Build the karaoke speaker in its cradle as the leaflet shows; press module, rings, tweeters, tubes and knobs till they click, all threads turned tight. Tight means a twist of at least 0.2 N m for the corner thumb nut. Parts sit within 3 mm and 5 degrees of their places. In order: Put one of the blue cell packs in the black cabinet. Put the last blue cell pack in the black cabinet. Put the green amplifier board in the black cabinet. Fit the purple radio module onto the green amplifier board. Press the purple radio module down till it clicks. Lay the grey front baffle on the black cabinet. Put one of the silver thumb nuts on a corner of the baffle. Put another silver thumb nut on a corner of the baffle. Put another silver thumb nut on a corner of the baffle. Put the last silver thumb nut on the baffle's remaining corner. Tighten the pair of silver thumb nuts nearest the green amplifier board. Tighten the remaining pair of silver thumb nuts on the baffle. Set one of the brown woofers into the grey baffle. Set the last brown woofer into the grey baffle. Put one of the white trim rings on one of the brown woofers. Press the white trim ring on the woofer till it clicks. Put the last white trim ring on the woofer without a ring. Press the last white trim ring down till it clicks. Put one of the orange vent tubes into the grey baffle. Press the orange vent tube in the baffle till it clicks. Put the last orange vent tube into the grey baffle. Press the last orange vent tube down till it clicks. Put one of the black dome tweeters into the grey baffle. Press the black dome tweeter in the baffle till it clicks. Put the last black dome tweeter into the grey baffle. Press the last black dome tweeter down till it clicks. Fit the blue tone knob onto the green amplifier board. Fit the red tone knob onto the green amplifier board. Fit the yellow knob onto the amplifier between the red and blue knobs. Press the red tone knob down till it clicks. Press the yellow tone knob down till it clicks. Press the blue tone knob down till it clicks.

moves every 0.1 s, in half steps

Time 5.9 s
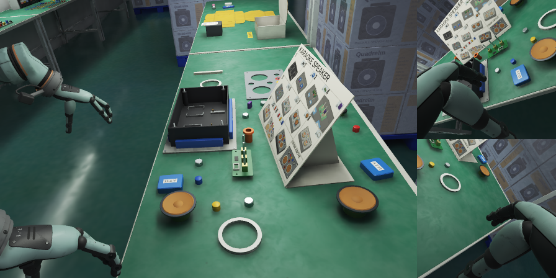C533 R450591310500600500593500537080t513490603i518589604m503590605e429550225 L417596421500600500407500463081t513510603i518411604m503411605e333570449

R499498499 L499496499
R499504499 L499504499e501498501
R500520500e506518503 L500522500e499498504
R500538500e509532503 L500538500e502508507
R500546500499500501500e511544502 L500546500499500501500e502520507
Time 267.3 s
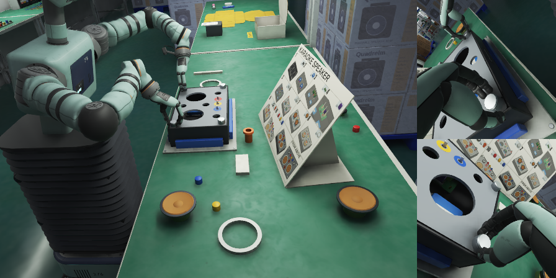C533 R460632479501600500597500474014t503526603i518552605m503555605e427589410 L464631548500600500496500600033t513484604i517438605m503438605e426578632

Rt520535481
hold
hold
Rt520535480
hold
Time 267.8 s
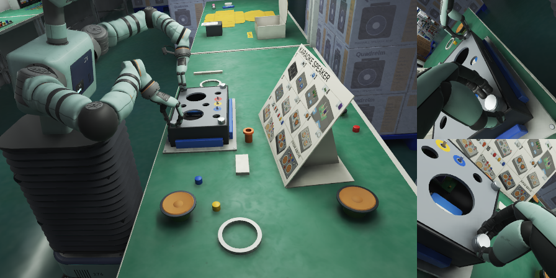C533 R460632479500600500597500474015t505526603i518552605m503554605e427589410 L464631548500600500496500600033t513484604i517438605m503438605e426578632

hold
Rt520536480 L497498497
L498498496
R497494494
hold
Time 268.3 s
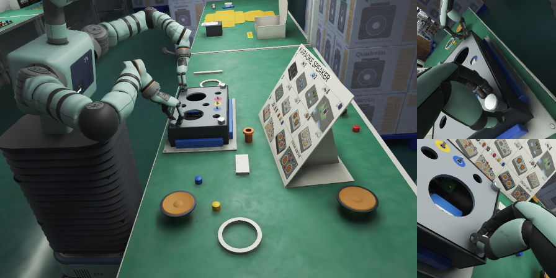C533 R461632479501600500596499474000t525547595i517548604m503551604e427589410 L464631548500600500496500600033t513484604i517438605m503438605e426578632

Rt494523486m501488494 L496496496
Rt491502500m501491496
hold
hold
hold
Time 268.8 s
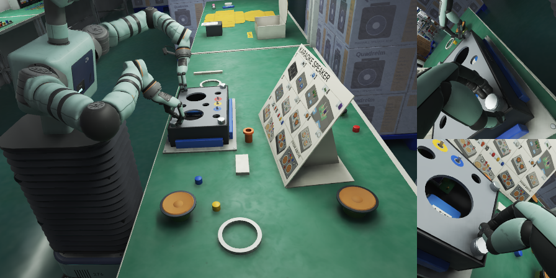C533 R461632479501600500596499473000t524553592i516548603m504549604e427589410 L464631548500600500496500600033t513484604i517438605m503438605e426578632

hold
Rt494505498i500479490m500488495
Rt493502501i500481492m500490496
Rt492495504i500486494m500493497
Rt491488507i499491496m500495498
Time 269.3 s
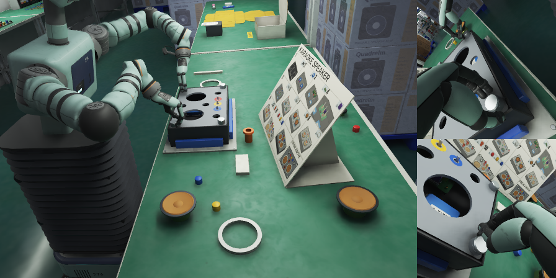C533 R461632478501600500596499473000t524552593i516549604m504549605e427589410 L464631548500600500496500600033t513484604i517438605m503438605e426578632

R487494499t492486508i499493497m500496498 Lt500497500i500504500m501503500
R486486498500500503500t492480509i501499499m500501499 Lt500496500i500505500m501504500
R486480498500496503500t491472509i501509500m500508500 L494496497t499496500i500505500m500504500
R489478498500484500500t491469508i500512500m500511500e488510489 L494496497501502499500t499496500i500505500m500504500
R494482500500474500500t494474504i501512500m500510500 Lt500497500i500505500m500504500
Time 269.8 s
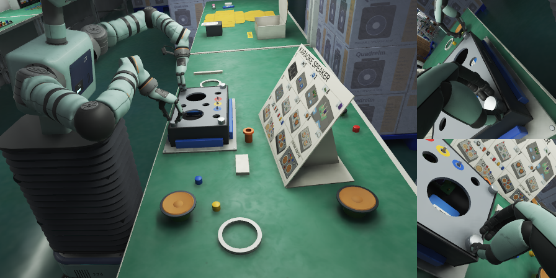C533 R459628478501600500598500480024t515522604i516560605m503559605e426588409 L463631548501600500497500600023t512480604i517445605m503443605e426578632

R500488500500470500500t497488501i501506501m500506500 L500498500500502500500t500501500i500505500m500504500
R501494499500468500500t499497500 Li500505500m500504500
R499496499500470500500 L500498500500502500500i500501500m500504500
R497496500500470500500i500499500 L499496499500504500500t501489498i500507497m500502499
R497496500500470500500t500501500 L497496500500504500500t503474492i499516493m500506497
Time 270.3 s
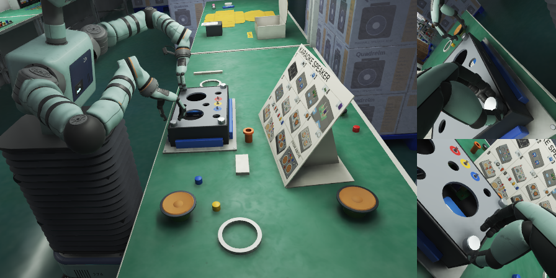C533 R460627478500600500599500510035t513515605i517563605m503562605e420593404 L463631548500600500500500600019t513479604i517449605m503447605e426578632

R497498500500470500500 L497498500500508500500t504462483i499523489m501510495
R497498500500470500500 L499496499500520500500t504463482i499523488m501511495
R499496499500470500500 L499494499500530500500t504464482i499524488m501513494
R499496499500470500500 L499494499500534500500
R499500499501474499500 L500494497500534500500t502465482
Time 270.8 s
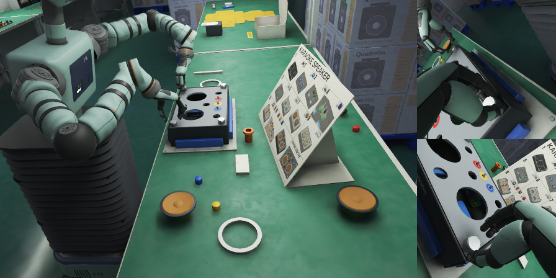C533 R460627478500600500593500538034t513516605i517563605m503562605e415595400 L463632548500600500522500597013t517476604i519451604m504448604e429581630

R497506500501486499500 L497494497501534499500t500465482
R497514500501496501500 L497492497501534499500
R497518500 L499492499500536500500
R497516500500500500500e497522503 L499492499500536500500
R496508499 L497492497500534500500t495466482
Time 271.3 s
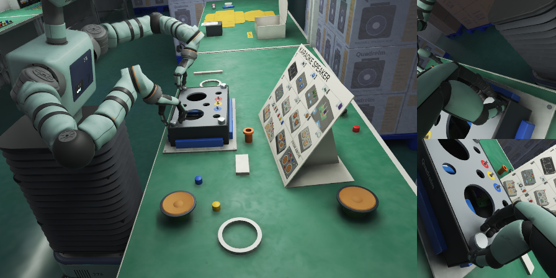C533 R460631478500600500591500541034t513516605i517563605m503562605e413599399 L463632548500600500552500585010t520474603i519453604m504449604e434583625

L500492497500530500500
hold
L501494496500506497500t494469483i498518490
hold
L503492494500500500500t493469484i498518491m500512495
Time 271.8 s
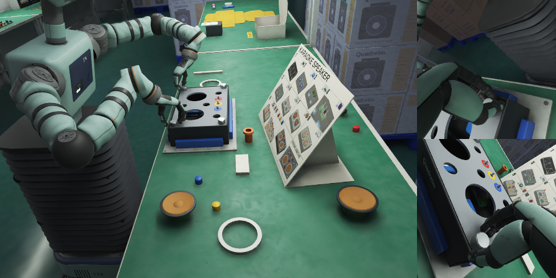C533 R459631479500600500591500541034t513516605i517563605m503562605e413600399 L463632549500600500561500579008t519472603i518454604m504449604e435584622

hold
Lt492469483m500512494
R500498497
hold
R501500496
R501500493 Lt491470483m502513493
hold
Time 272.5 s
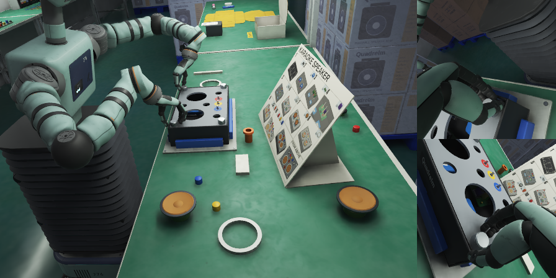C533 R460632478500600500591500541034t513516605i517563605m503562605e413600399 L463632549500600500561500579007t519472603i518455604m504449604e436584622

hold
hold
R503498497t500505500i500495500m500495500 L504494493501498499500t495482493i499509496m499507497
R503498497499502499500 L504494493501496499500t499498500i500501500m500501500
Rt500505500i500495500m500495500 L504492493499494499500t500501500i500499500m500499500
Rt499505500i500495500m500495500 L503492494499486499500t499501500i500499500m500499500
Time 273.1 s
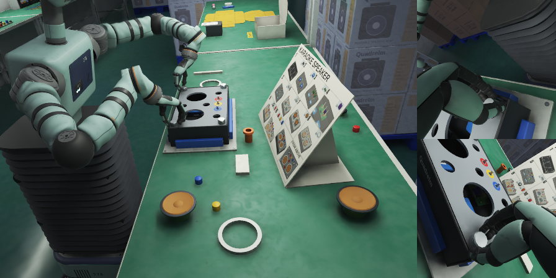C533 R460632478500600499591500540024t513521605i517558605m503558605e413600399 L463632548500600500559500581013t521475604i518452605m505448605e435584623

R500498500t499505500i500495500m500495500 L501494496501460499500t498500499i500500499m500498500
R499498499500502500500t499500500m500495500 L500494497501430499500t497500499i500500499m500497500
R497498500i500500499m500495500 L500494500500418500500t495505500i500490500m500492500e462474541
R497498500500502500500m500495500 L500494500499422499500t493507500i500486500m499492500
R499498499500504500500t500502500i500498500m500500499 L499496499499452499500t493507500i499486500
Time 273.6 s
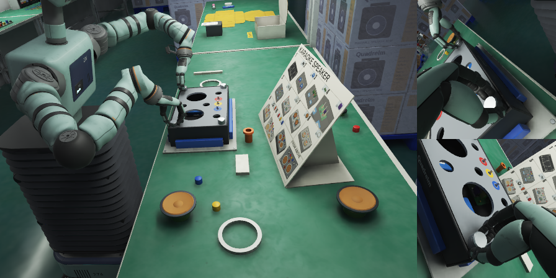C533 R460632478500600500592500539020t512521605i517556605m503551606e413600399 L464631548500600501503499600027t516481604i519443605m504440605e427579631

R499498499500508500500t502517495i500488497m500496497 L496496499t496503500i499494500
R497496500501518499500t503530488i499480493m501492496 L497496500500498500500t499500501i499500501
R497496500501528499500t504534484i499477490m501490495 L499498499
R499496501500534500500t505532485
R499496501500534500500t506532485i500477490m500490496
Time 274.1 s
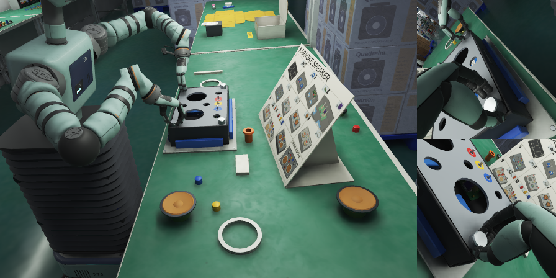C533 R460632478500600500598500520014t510525604i517554605m504550604e417599402 L463631547500600500496500600033t513483605i517438606m504438605e426578632

R499494501500534500500t509535482i499475489m500489495
R497494500500534500500t510536481i501474488
R499494501500534500500t510536481
R499494504500534500500m501495497
R499494504499532501500
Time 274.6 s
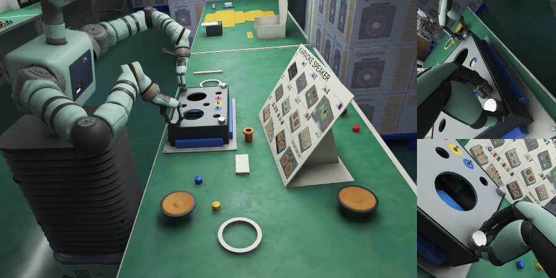C533 R460632477501600500599500488009t507527603i518553605m503545603e423595407 L463631547500600501496500600033t513483605i517438606m504438605e426578632

R500494503499530501500
R499494504500520500500t513534481
hold
Rt516534481m500493497
hold
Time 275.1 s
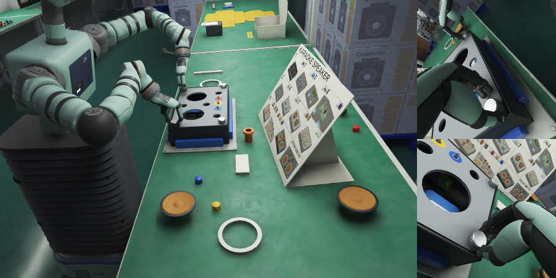C533 R460632477501600500596499473009t506528603i518552605m504546603e426592410 L463631547500600500496500600033t513483605i517438606m504438605e426578632

hold
hold
R499492504t517534481i498475487m500495498
L499498507
hold
Rt517535480i497474487m500497499
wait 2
R499486504t513524489i498482492m500498499 L497498503
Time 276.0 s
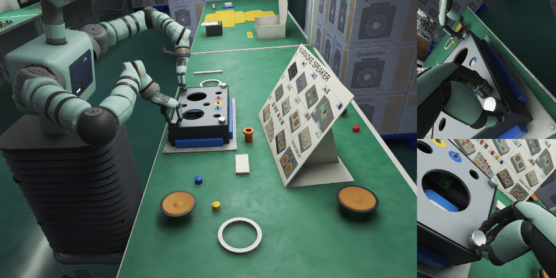C533 R460632477501600500596499473008t507528603i519553605m503544603e426592410 L463631548500600500496500600033t513483605i517438606m504438605e426578632

R499478504499498501500t503506499i499495499m500499500
R499474504499488501500t500499500i500501500m500501500
R499474504500476500500t500499500m500502500e487514488
R497480503500470500500t500499499i500501499m500502499
R497490500500468500500t502495500i500506500m500509501
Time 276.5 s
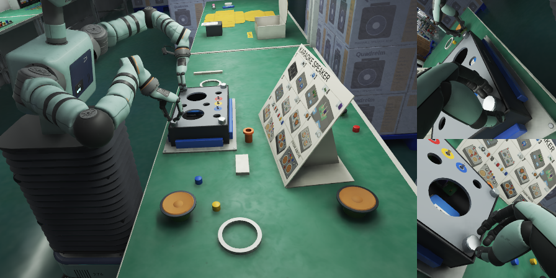C533 R460627478500600500599500488011t507526603i519554605m503546603e424592407 L463631548500600500496500600033t513483605i517438606m504438605e426578632

R499494499500470500500t503490501i499511500m500515502
R499496499500470500500t504492501i499508500m500513502
R497498500500470500500t503495501i499503500m500508501
R497498500500470500500
R497498500500470500500t501499500m500502500
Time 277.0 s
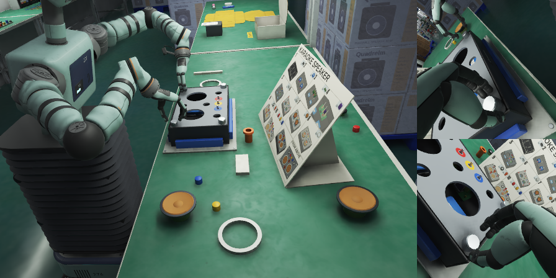C533 R460627478500600499598500517032t512517604i518563605m503561605e418597403 L463631548500600500496500600033t513483605i517438606m504438605e426578632

R497498500500470500500
R499496499500470500500t501500500
R499498499501472499500
R497506500503482500500
R499512501e496522502
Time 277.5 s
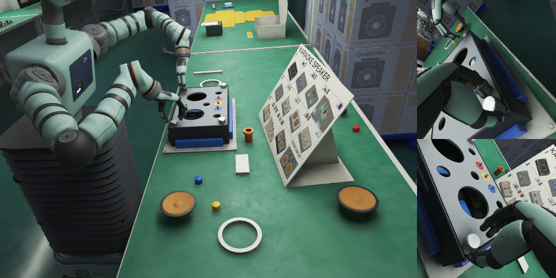C533 R460628478500600500591500541033t513517604i518563605m503562605e413600399 L463631548500600500496500600033t513483605i517438606m504438605e426578632

R499516501500500500500e500522506
R497518500e497520506
R497510500
hold
hold
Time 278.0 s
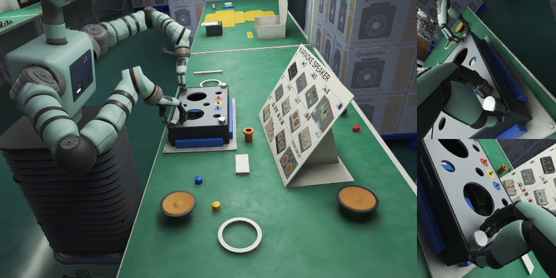C533 R460632478500600500591500541033t513517604i518563605m503562605e413604400 L463631548500600500496500600033t513483605i517438606m504438605e426578632

hold
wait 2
R496496502
hold
R497496503
R499496501
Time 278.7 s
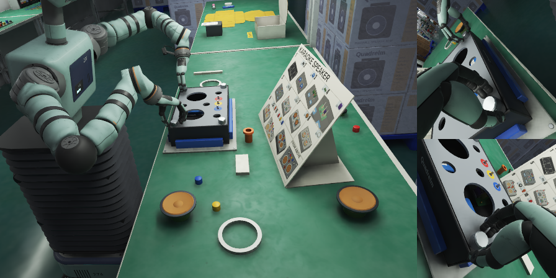C533 R460632478500600500591500541033t513517604i518563605m503562605e413604400 L463631548500600500496500600033t513483605i517438606m504438605e426578632

hold
hold
R497484500 L497484500
R497472500 L497472500
R497470500 L497470500
R497474500 L500472500
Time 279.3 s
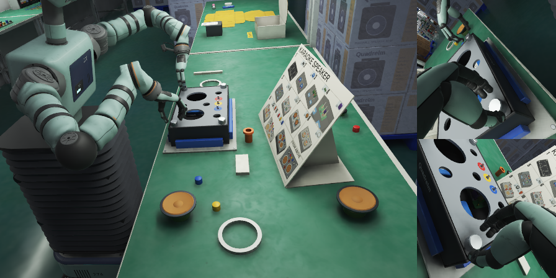C533 R460628478500600500591500541033t513517604i518563605m503562605e414601400 L463627548500600500496500600033t513483605i517438606m504438605e425576633

R499482499 L500482500
hold
hold
L497498500
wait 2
L497496497
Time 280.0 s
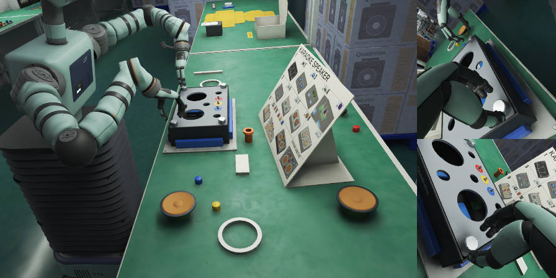C533 R460626478500600500591500541033t513517604i518563605m503562605e414599400 L463625548500600500496500600033t513483605i517438606m504438605e425576633

hold
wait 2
Lt500501500i500499500
Lt499507501i499492501m500509495
Lt500516501i498482501m500520483
Lt500522499i496478498m501524467
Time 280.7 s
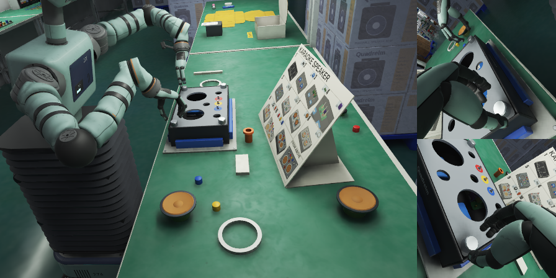C533 R460626478500600500591500541033t513517604i518563605m503562605e414599400 L463625548500600500496500600039t512490606i517429607m503449598e426576632

Lt500520498i496482497m502515469
Lm501505480
Lm500501492
Lm500501495
Lm500500496
